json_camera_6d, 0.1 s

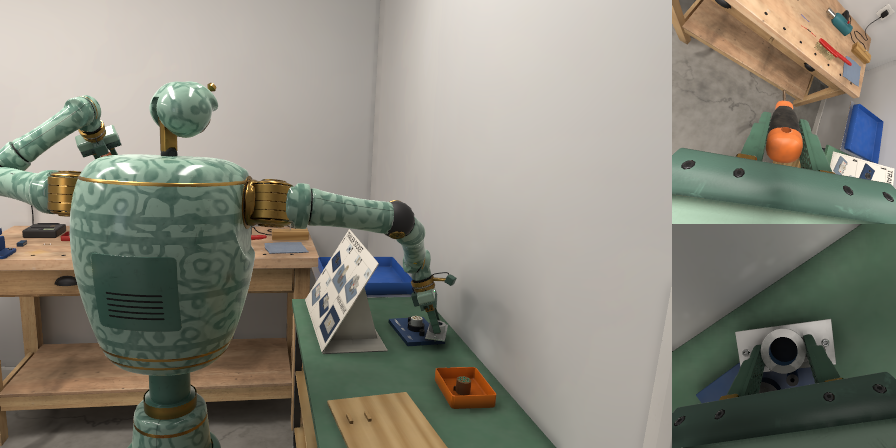R 303 305 1616, 31 94 13, -20 20 -96, 48. L -685 -182 1634, 3 61 79, 90 -36 24, 33. Base. Camera 686, 4 -98 -21
{"right": {"position": [0.303, 0.305, 1.616], "rotation": [0.929, -0.274, -0.247, -0.197, 0.198, -0.960], "gripper": 0.048}, "left": {"position": [-0.685, -0.182, 1.634], "rotation": [-0.432, -0.708, 0.559, 0.901, -0.360, 0.240], "gripper": 0.033}, "base": [0.000, 0.000, 0.000]}

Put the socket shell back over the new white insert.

{"right": {"position": [0.299, 0.276, 1.614], "rotation": [0.940, -0.275, -0.201, -0.149, 0.198, -0.969], "gripper": 0.039}, "left": {"position": [-0.686, -0.182, 1.633], "rotation": [-0.432, -0.709, 0.558, 0.901, -0.361, 0.240], "gripper": 0.000}, "base": [0.000, 0.000, 0.000]}
